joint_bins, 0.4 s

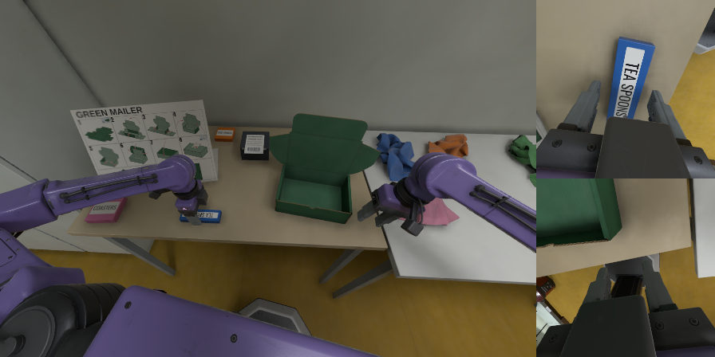R joints 83 67 99 121 -52 -99 81, 430 -203 126, -1 24 -97, 4 -97 -24, 44. L joints 102 83 63 129 -71 -93 -5, 377 315 37, 0 0 -100, -98 -19 0, 66. Torso joints 707. Base. Head 13 52. Camera 123 17 617, 60 14 -78, 23 -97 0

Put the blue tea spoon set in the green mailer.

128 128 128 128 128 128 128 120 124 126 124 126 117 137 127 105 128 128 128 128 128 128
